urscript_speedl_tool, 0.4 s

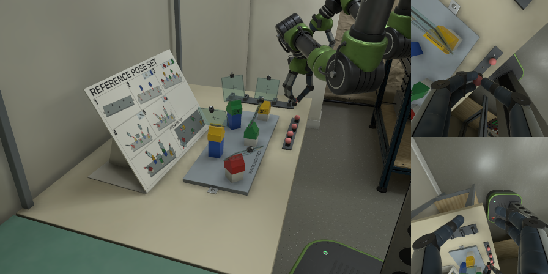R 466 369 1447, -2 99 -10, 87 -3 -48, 54, tips 0 -36 145, 12 35 146, -12 35 146. L 311 444 1122, -11 99 -11, 96 14 24, 5, tips 0 11 143, 12 -11 145, -12 -12 145. Base. Camera 550, 0 47 88, 100 0 0

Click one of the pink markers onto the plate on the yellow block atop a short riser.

speedl(in_tool([0.000, -0.001, 0.000, 0.00, 0.00, 0.00]), a=5) # right
rq_move(145) # right
set_thumb([0.000, 0.000, 0.000]) # right
set_index([0.000, 0.000, 0.000]) # right
set_middle([0.000, 0.000, 0.000]) # right
speedl(in_tool([0.105, -0.044, -0.176, 0.40, -0.32, -0.92]), a=5) # left
rq_move(255) # left
set_thumb([0.000, 0.000, 0.000]) # left
set_index([0.000, 0.000, 0.000]) # left
set_middle([0.000, 0.000, 0.000]) # left
set_base([0.000, 0.000, 0.000])
